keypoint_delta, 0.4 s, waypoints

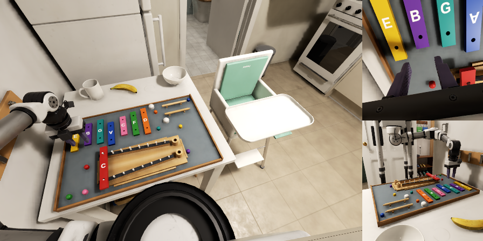R -419 562 333, 1 100 -1, 95 0 30, 43. Base. Camera 645, 0 79 62, 100 0 0

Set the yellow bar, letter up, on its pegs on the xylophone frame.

R436521552499500501499500501 B500500500
